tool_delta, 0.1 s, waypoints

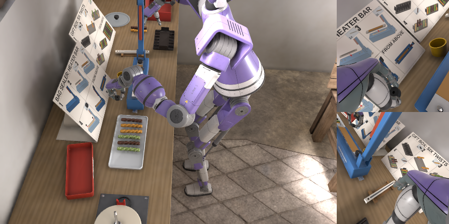R -63 1114 1697, 0 100 0, -89 0 -45, 96, tips 15 -12 123, 21 106 124, 4 106 125, -13 107 122. L -208 1177 1178, 0 100 -1, 91 -1 -42, 18, tips 15 -26 125, 24 -60 125, 5 -60 126, -10 -43 56. Base. Camera 2032, 3 74 68, 100 -4 0

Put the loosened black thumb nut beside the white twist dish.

R500500500500500500500 L496496540501500501485t501482495i498509497m500510496r500500500 B500500500
